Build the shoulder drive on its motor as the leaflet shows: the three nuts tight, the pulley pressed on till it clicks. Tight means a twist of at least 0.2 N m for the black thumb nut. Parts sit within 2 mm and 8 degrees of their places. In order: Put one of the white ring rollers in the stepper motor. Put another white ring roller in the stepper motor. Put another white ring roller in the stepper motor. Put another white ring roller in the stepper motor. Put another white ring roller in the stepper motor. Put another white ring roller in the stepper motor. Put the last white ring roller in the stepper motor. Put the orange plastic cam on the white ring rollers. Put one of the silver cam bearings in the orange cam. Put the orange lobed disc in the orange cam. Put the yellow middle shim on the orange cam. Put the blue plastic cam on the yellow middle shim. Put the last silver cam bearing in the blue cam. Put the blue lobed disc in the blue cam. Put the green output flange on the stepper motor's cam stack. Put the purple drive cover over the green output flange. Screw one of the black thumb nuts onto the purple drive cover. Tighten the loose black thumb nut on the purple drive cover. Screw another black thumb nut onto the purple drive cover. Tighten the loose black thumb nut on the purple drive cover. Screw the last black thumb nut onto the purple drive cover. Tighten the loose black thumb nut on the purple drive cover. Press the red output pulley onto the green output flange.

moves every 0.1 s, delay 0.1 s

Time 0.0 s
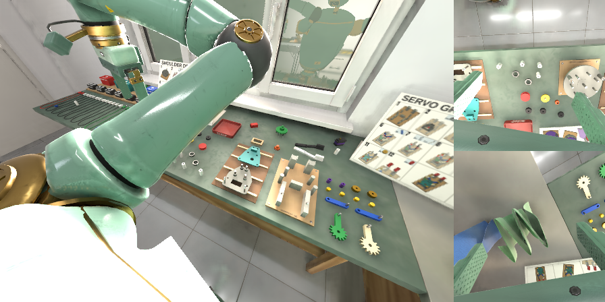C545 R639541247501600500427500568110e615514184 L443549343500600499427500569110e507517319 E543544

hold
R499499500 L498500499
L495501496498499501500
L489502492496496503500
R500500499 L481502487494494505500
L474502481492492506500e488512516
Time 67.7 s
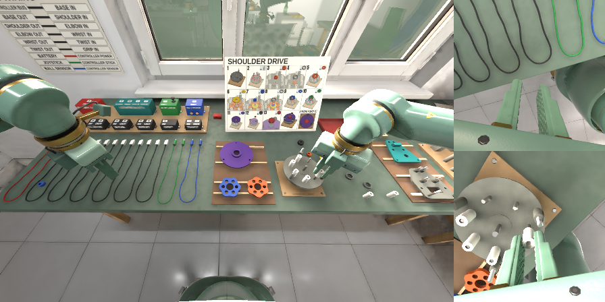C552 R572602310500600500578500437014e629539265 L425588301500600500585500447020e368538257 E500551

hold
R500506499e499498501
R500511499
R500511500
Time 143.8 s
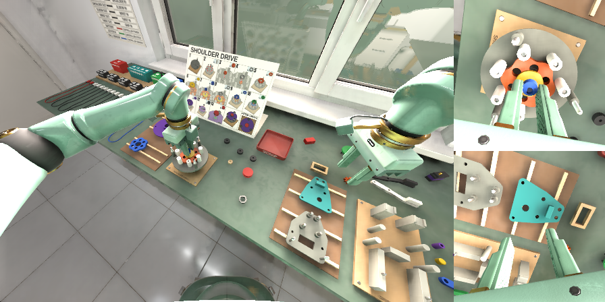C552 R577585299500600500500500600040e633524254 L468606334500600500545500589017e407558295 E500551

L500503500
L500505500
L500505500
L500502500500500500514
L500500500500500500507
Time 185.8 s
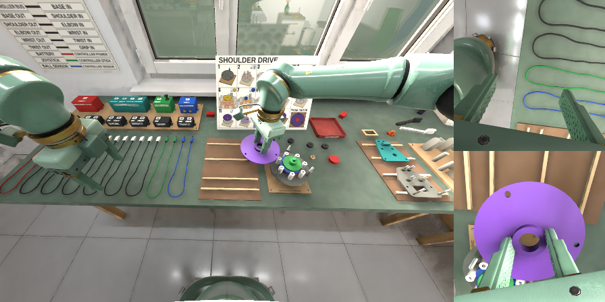C552 R534596331500600501468499595039e598525294 L427585300500600500510500599077e368535257 E500551

R545483478
R537494482
R528506486
R515512492
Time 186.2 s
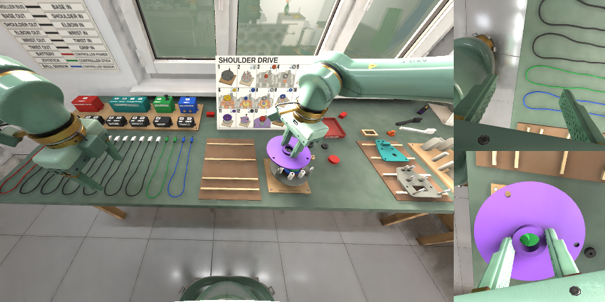C552 R552592323500600501468499595039e612524283 L427585300500600500510500599077e368535258 E500551

R505512497
hold
R500501500
hold
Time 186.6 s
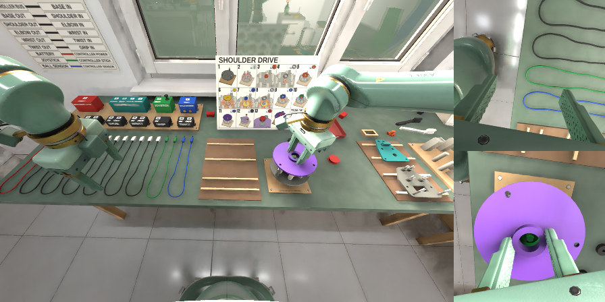C552 R554596321500600500468500595039e613525283 L427585300500600500510500599077e368535257 E500551

hold
R502501499
R504502499
R503502500
R501503500
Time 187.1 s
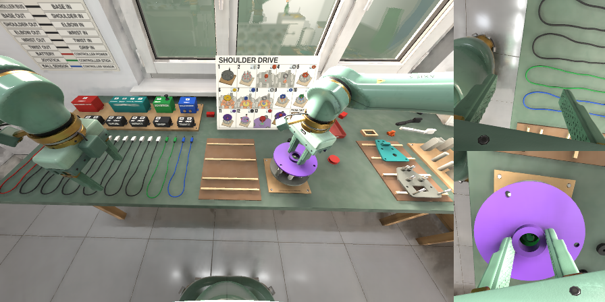C552 R555597321500600500468500595039e614526283 L427585300500600500510500599077e368535258 E500551

R500504499
R500504499
R501503499
R501503500
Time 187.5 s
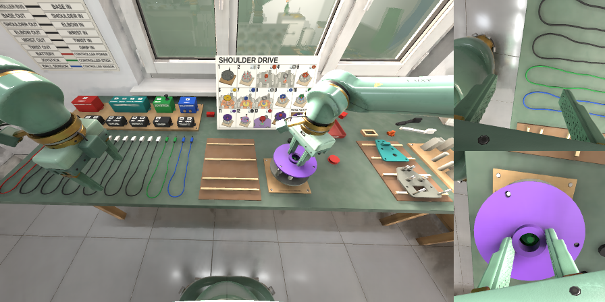C552 R556599321500600500468500595039e614527283 L427585300500600500510500599077e368535258 E500551

hold
R500501500
R499500500
R499500499
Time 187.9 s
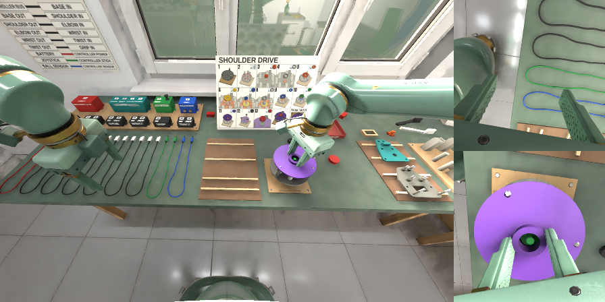C552 R556600322500600500468500595039e614527283 L427585300500600500510500599077e368535258 E500551

hold
R501500498
R501501499
R500502500
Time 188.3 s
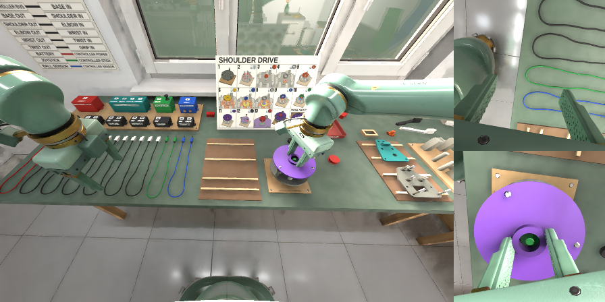C552 R556600321500600500468500595039e614528283 L427585300500600500510500599077e368535257 E500551

hold
hold
R500499499
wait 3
R500503500
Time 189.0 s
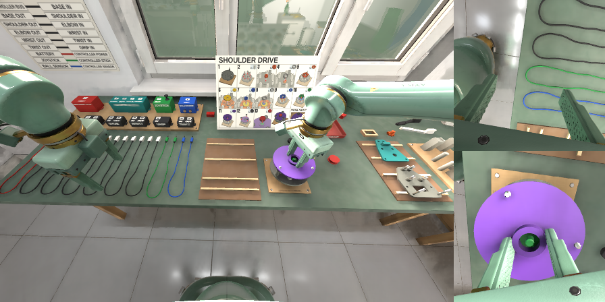C552 R556601321500600500468500595039e614528283 L427585300500600500510500599077e368535258 E500551

R500506500
R500504499
R500501499500500500514
R500500499500500500508
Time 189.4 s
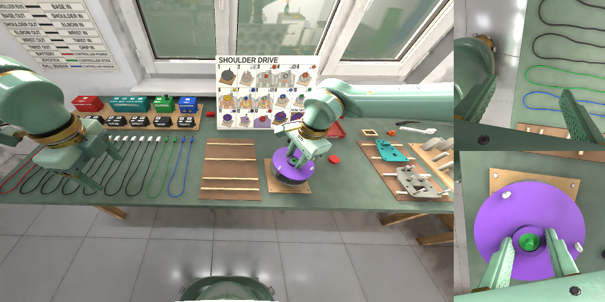C552 R556603322500600500468500595039e614529283 L427585300500600500510500599077e368535257 E500551

hold
hold
hold
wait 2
R500491500
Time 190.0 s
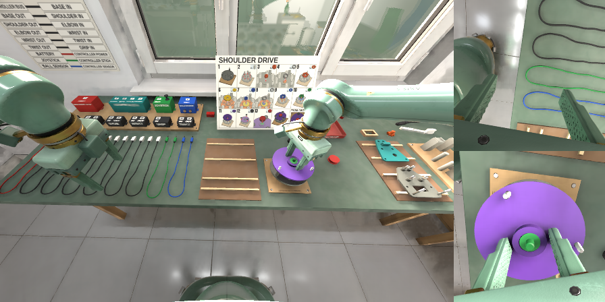C552 R556603322500600500468500595047e614529283 L427585300500600500510500599077e368535258 E500551

R501483502500500500491
R505481512
R509486524
R512498536
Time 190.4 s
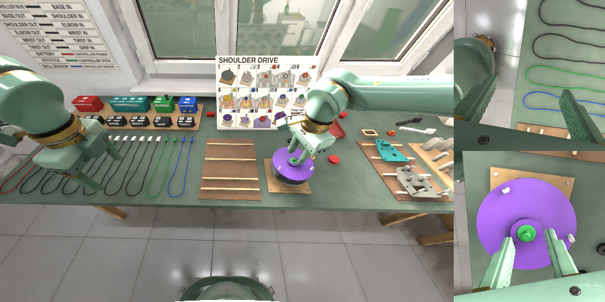C552 R557597325500600500468500595038e613526284 L427585300500600500510500599077e368535258 E500551

R515510545
R517516549
R518517549501500501500
R517517549
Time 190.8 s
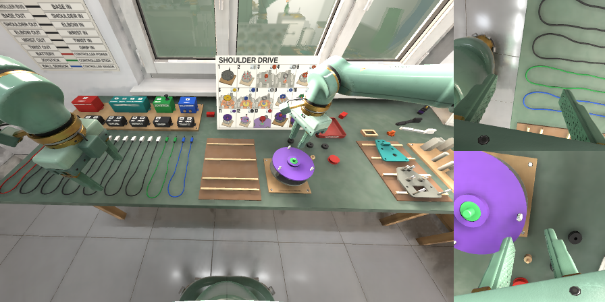C552 R564601345500600499468501595038e605530290 L427585300500600500510500599077e368535257 E500551

R516517545
R512521533
R507525519
R503521508
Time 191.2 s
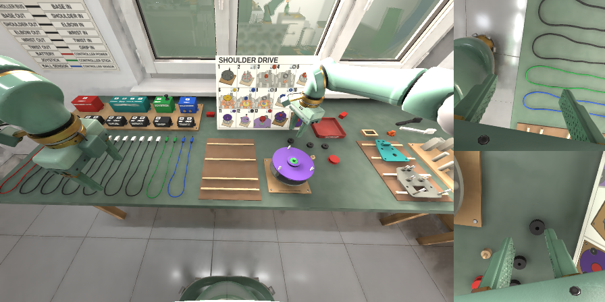C552 R570610362499600499468501595038e595538297 L427585300500600500510500599077e368535257 E500551

R500514502
R500507500
hold
hold
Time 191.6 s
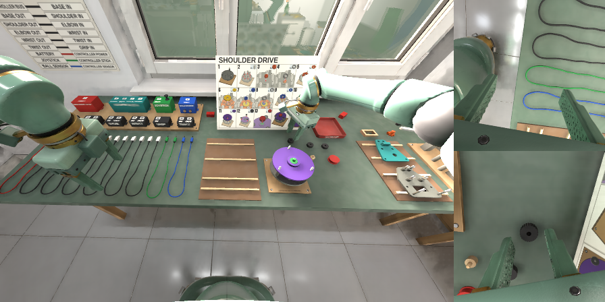C552 R571615363500600500468500595038e594540297 L427585300500600500510500599077e368535258 E500551

hold
R501503499500503500500
R502508499500507500500
R502514500500510500500
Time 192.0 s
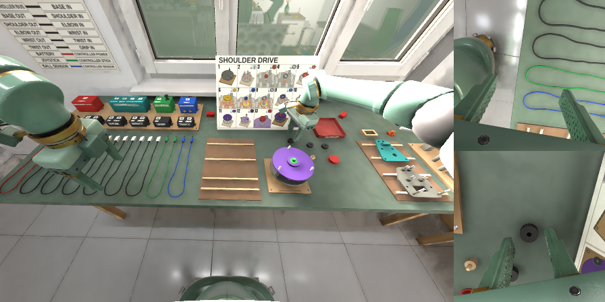C552 R571617363500600500473500596038e594542297 L427585300500600500510500599077e368535258 E500551

R502516500500510500500
R501513499500507500500
R500507499
R500504499
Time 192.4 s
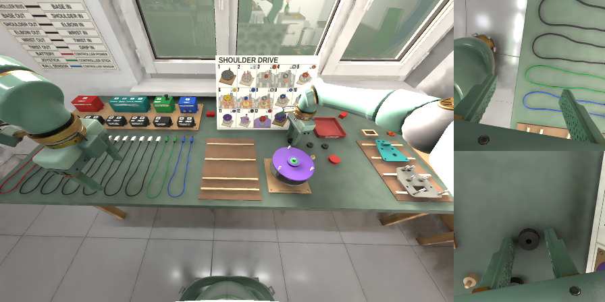C552 R572623363500600500483500599038e593545298 L427585300500600500510500599077e368535257 E500551

R500503500
hold
hold
R501499499501500500462
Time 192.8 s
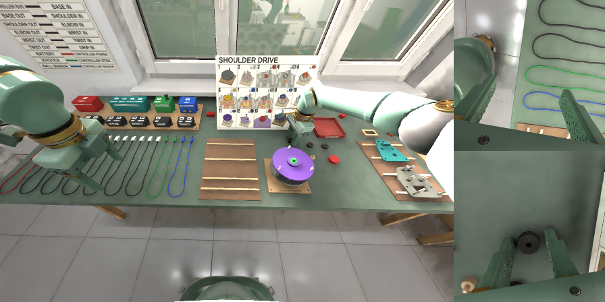C552 R572624363500600500483500599038e592546298 L427585300500600500510500599077e368535257 E500551

hold
hold
hold
hold
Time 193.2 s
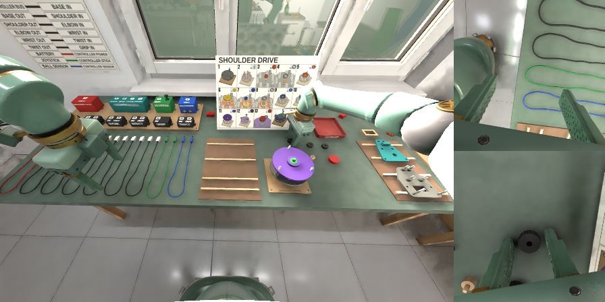C552 R572624363500600500483500599025e593546297 L427585300500600500510500599077e368535257 E500551

hold
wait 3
R500491500
R500481499
R500468495500497500500
